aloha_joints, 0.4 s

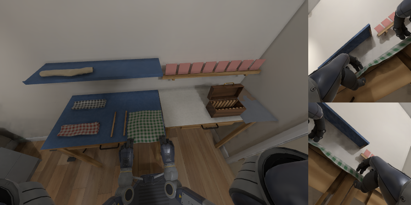R joints -34 -29 -15 84 -129 -62 132, 351 -82 796, 86 0 -50, 50 3 86, 28, tips 15 25 124, 24 68 125, 6 68 125, -10 40 66, -21 39 60. L joints -38 -32 -9 86 -130 -61 136, 351 109 795, 86 -1 -50, -50 3 -86, 28, tips 15 -25 124, 24 -68 125, 6 -68 125, -10 -40 66, -21 -39 59. Torso joints 584. Base. Head -6 49. Camera 108 -8 1443, 66 -7 -75, -10 -100 0
[-0.658, -0.556, -0.148, 1.500, -2.270, -1.060, 2.377, 0.29, 0.015, -0.025, 0.124, 0.024, -0.068, 0.125, 0.006, -0.068, 0.125, -0.010, -0.040, 0.066, -0.021, -0.039, 0.059, -0.597, -0.498, -0.254, 1.470, -2.244, -1.088, 2.301, 0.29, 0.015, 0.025, 0.124, 0.024, 0.068, 0.125, 0.006, 0.068, 0.125, -0.010, 0.040, 0.066, -0.021, 0.039, 0.060, 0.584, 0.000, 0.000, 0.000, -0.099, 0.850]

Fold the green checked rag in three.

[-0.692, -0.487, -0.131, 1.365, -2.353, -1.216, 2.458, 0.20, 0.015, -0.029, 0.124, 0.024, -0.063, 0.125, 0.006, -0.064, 0.125, -0.010, -0.041, 0.065, -0.021, -0.039, 0.059, -0.631, -0.436, -0.234, 1.350, -2.327, -1.223, 2.387, 0.20, 0.015, 0.030, 0.124, 0.024, 0.064, 0.125, 0.006, 0.064, 0.125, -0.010, 0.040, 0.067, -0.021, 0.040, 0.059, 0.584, 0.000, 0.000, 0.000, -0.101, 0.850]
